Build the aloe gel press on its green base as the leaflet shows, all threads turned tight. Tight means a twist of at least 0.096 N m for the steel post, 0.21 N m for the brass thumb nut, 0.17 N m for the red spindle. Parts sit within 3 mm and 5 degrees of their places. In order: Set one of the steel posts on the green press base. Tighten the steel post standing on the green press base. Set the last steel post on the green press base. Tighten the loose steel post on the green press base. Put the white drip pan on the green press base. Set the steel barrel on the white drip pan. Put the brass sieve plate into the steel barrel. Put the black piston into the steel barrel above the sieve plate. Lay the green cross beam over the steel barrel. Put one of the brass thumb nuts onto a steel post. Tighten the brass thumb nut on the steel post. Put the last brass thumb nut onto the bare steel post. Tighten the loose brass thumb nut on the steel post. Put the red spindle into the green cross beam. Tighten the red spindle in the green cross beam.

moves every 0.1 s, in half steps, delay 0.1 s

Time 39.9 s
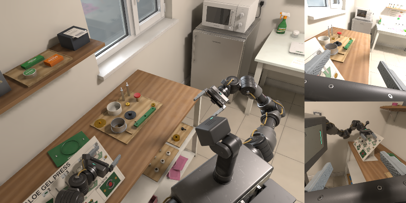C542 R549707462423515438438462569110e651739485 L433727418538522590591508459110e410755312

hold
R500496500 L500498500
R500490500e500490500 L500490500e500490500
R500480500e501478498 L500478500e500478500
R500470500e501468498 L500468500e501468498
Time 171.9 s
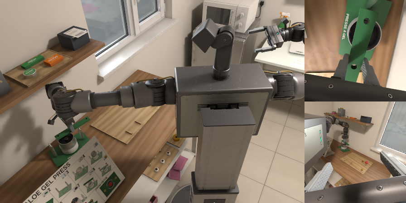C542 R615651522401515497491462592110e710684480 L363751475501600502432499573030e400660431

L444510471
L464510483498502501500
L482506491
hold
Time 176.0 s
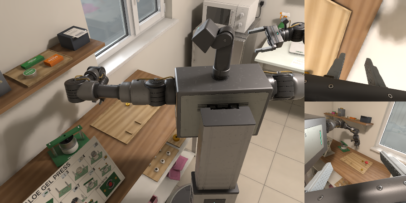C542 R615651522401515497491462592110e710684480 L396754540466591524416459535046e402669469

L606540557482488466500e535516610
L607544552480488467500e542518604
L604542551481488468500e549526602
L598542553481490470500e555530593
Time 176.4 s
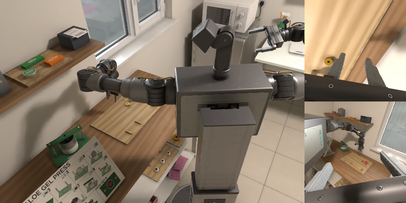C542 R615651522401515497491462592110e710684480 L419762552487599509406485530046e411673492

L584542549485494475500e554528585
L567538547490496484500
L545530538496498493500
L527522524
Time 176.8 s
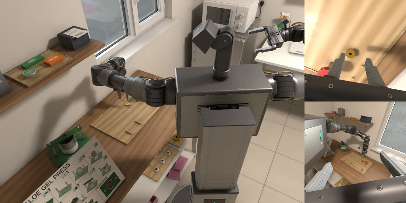C542 R615651522401515497491462592110e710684480 L434771562500600500404500527046e422679507

L512512511
hold
hold
hold
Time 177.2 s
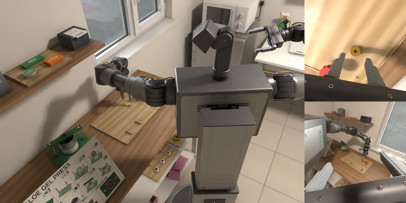C542 R615651522401515497491462592110e710684480 L435772563500600500404500528046e423680509

L501516502
L499534503
L498548501
L499554498
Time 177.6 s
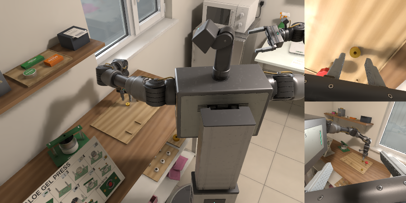C542 R615651522401515497491462592110e710684480 L435777564500600500404500527046e424682510

L499546498499498498500
L500532500
L502516499500500500500
L500504500
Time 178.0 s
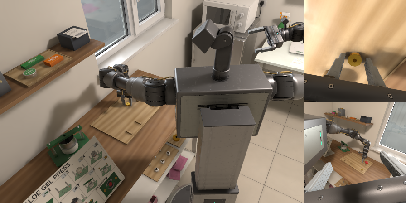C542 R615651522401515497491462592110e710684480 L435786563500600500404500527046e427687511

hold
L500500500500500500476
hold
hold
hold
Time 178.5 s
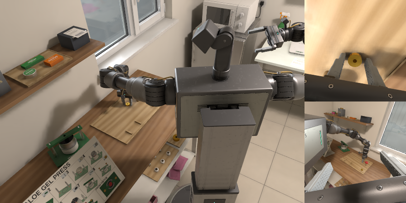C542 R615651522401515497491462592110e710684480 L435786564500600500404500527030e427687511

hold
hold
hold
L500498500500500500492
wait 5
L500480500
L499458498
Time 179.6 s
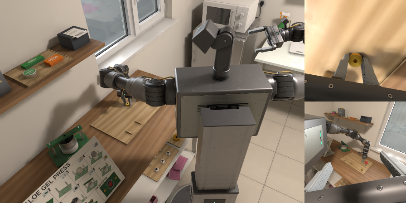C542 R615651522401515497491462592110e710684480 L435786564500600500404500527029e427687511

L492438496500496500500
L482430489501490502500
L456440477503476503500
L433460464503464503500
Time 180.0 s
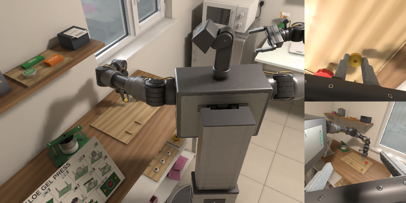C542 R615651522401515497491462592110e710684480 L433774563500600500403500524029e423681508

L412474454503454503500e457480441
L400478448504446505500e457480436
L397480444506444506500e458482432
L398480444506444506500e463484434
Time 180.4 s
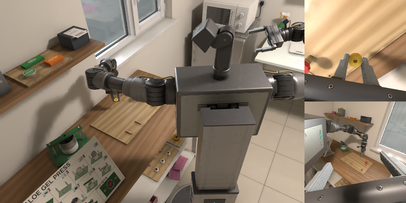C542 R615651522401515497491462592110e710684480 L416767554496600502400497491029e413677496

L402480442506446504500e469484433
L400480437508444504500e469484434
L403480432507442502500
L410480427506442500500
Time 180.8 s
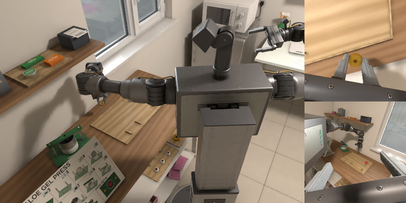C542 R615651522401515497491462592110e710684480 L394763541491600505413495451029e406673482

L414482421506440500500
L419482418506442500500
L427482411506442498500
L432482407505442496500
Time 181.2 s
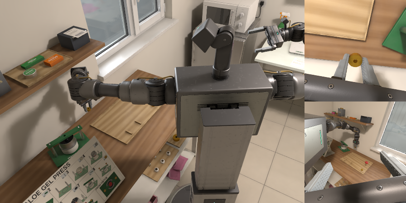C542 R615651522401515497491462592110e710684480 L373759522489599505447499415029e401669464

L437482401504442494500
L442484397504442492500
L447484395501442491500
L451484394501442491500
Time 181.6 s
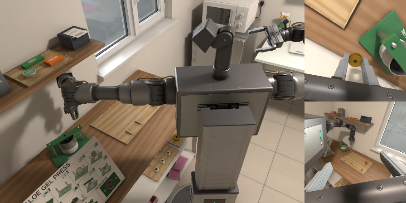C542 R615651522401515497491462592110e710684480 L359755501492600504488503401029e399665451

L451486394500442494500
L451486394500444494500e502494468
L452484396500444494500e499502477
L451486394498444494500
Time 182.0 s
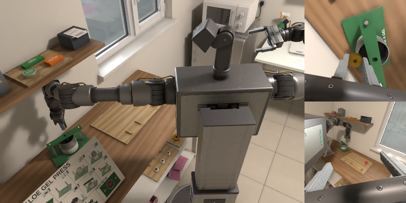C542 R615651522401515497491462592110e710684480 L350753481496600502525503403029e399663445

L455492405496452495500
L459500417496460495500
L469508445497476499500
L476512468498490501500
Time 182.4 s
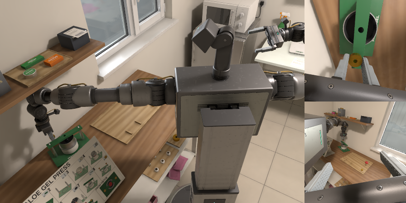C542 R615651522401515497491462592110e710684480 L339751459500600500560500420029e399667450

L488508483
hold
hold
hold
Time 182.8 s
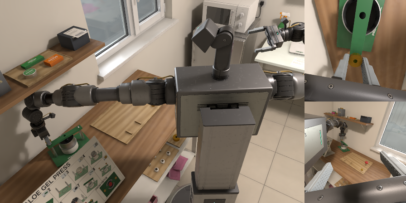C542 R615651522401515497491462592110e710684480 L337753456500600500562500422029e399668452

L498504501
L496512499
L497516499
L500514500502508499500
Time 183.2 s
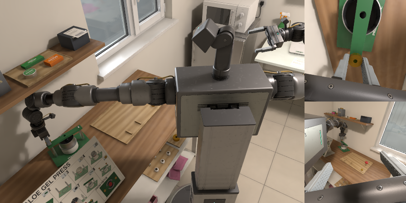C542 R615651522401515497491462592110e710684480 L337754456500600500562500422029e399669453

L500506500502550499500
L501504502500596500500
L501504502500618500500
L501504502500622500500
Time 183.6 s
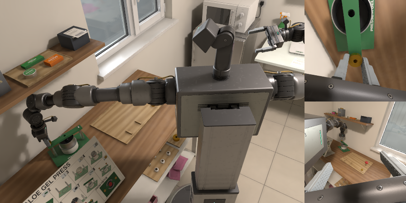C542 R616651522401515497491462592110e710684480 L337755456500600500531500405029e399669452

L503504501500622500500
L503504501500624500500
L503504501500624500500
L502504499499624498500
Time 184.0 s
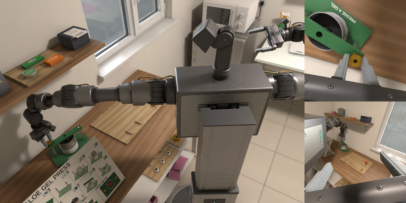C542 R615651522401515497491462592110e710684480 L337755456499600500437500423029e399666449

L502504499499624498500
L502504499500624500500e497498497
L502504499500624500500
L502504499500622500500
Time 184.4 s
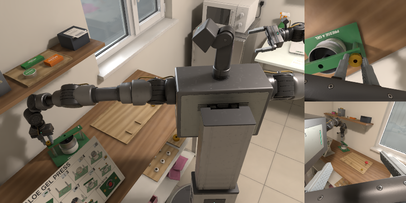C542 R615651522401515497491462592110e710684480 L337755456500600501400500491029e399666449

L501504497498622501500
L501504497498624501500
L501504497500624500500
L501504497500624500500
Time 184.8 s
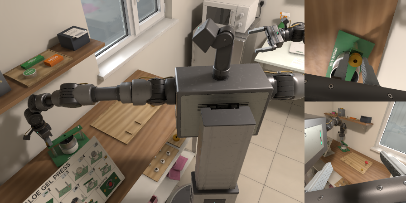C542 R615651522401515497491462592110e710684480 L337755456500600500439499579029e399663448

L499504498498624501500
L499504498498624501500
L499504498500624500500
L499504498500622500500
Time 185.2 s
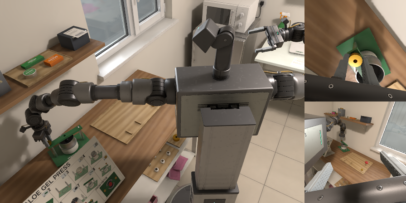C542 R615651522401515497491462592110e710684480 L337755456500600500513500599029e399660448

L499504498498622501500
L499504498498624501500
L497504499500622500500
L497504499500624500500
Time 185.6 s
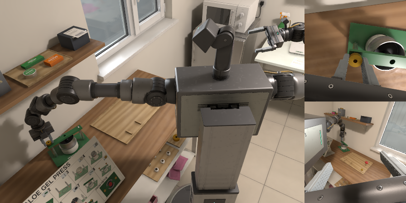C542 R615651522401515497491462592110e710684480 L337755456500600500586500551029e399656449

L500504500500622500500
L500504500500614500500
L500504500500572500500
L500504500500528500500
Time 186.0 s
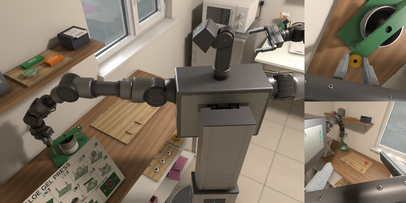C542 R615651522401515497491462592110e710684480 L337755456500600500592500460029e399655452

hold
hold
L500504500500500500513
hold
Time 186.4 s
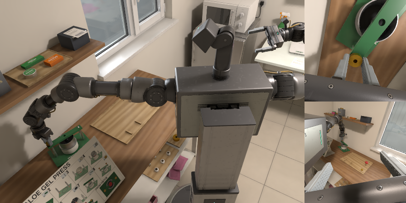C542 R615651522401515497491462592110e710684480 L337755456500600500589500455029e399655452

hold
hold
L500498500500492500500
L500498500500452500500
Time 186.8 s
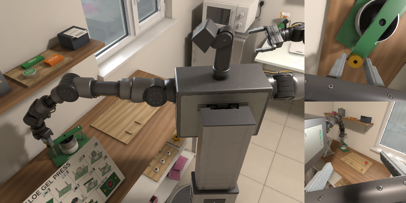C542 R615651522401515497491462592110e710684480 L337756456500600500590500457042e399655452

L500498500500410500500
L500500500500390500500
L500500500500386500500
L503500501500386500500
